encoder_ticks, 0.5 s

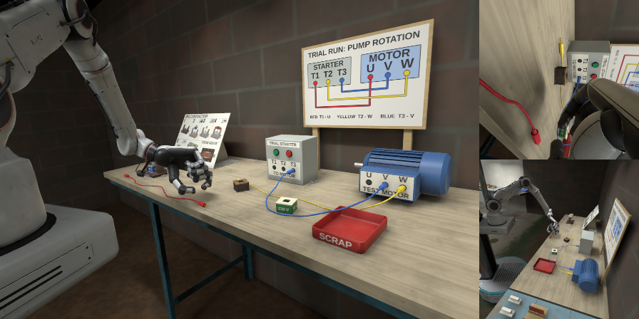R joints -26 52 94 140 -87 -73, 599 19 830, -36 -71 -61, 88 -48 4, 9, tips 24 45 155, 25 89 156, 8 62 105, -14 57 94, -30 56 84. Torso joints 547. Base. Camera -79 -462 1111, 88 42 -22, 42 -90 -8
1748,2644,3113,3640,1061,1215,9,24,45,155,25,89,156,8,62,105,-14,57,94,-30,56,84,547,0,0,2048

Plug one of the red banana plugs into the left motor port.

1758,2673,3121,3613,1095,1234,9,24,46,154,25,89,156,8,62,105,-14,57,94,-30,56,84,547,0,0,2048
